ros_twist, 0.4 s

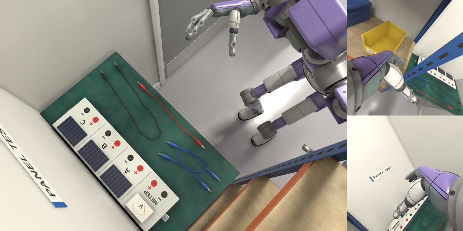R 489 -73 487, 67 65 -36, 74 -64 21, 96, tips 15 -12 123, 21 106 124, 4 106 125, -13 107 122. L 371 303 323, 49 -67 -56, -60 -72 34, 96, tips 15 12 123, 21 -106 124, 4 -106 125, -13 -107 122. Base. Camera 725 246 1123, -11 -27 -96, -92 39 -1

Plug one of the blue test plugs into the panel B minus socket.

right_twist: {linear: {x: 0.000, y: 0.000, z: 0.000}, angular: {x: 0.00, y: 0.00, z: 0.00}}
right_gripper: {position: 0.086}
right_thumb: {thumb_x: 0.000, thumb_y: 0.000, thumb_z: 0.000}
right_index: {index_x: -0.010, index_y: 0.000, index_z: 0.000}
right_middle: {middle_x: 0.000, middle_y: -0.111, middle_z: -0.038}
right_ring: {ring_x: 0.000, ring_y: -0.105, ring_z: -0.015}
left_twist: {linear: {x: 0.000, y: 0.000, z: 0.000}, angular: {x: 0.00, y: 0.00, z: 0.00}}
left_gripper: {position: 0.096}
left_thumb: {thumb_x: 0.000, thumb_y: 0.000, thumb_z: 0.000}
left_index: {index_x: 0.000, index_y: 0.000, index_z: 0.000}
left_middle: {middle_x: 0.000, middle_y: 0.000, middle_z: 0.000}
left_ring: {ring_x: 0.000, ring_y: 0.000, ring_z: 0.000}
cmd_vel: {linear: {x: 0.000, y: 0.000}, angular: {z: 0.000}}
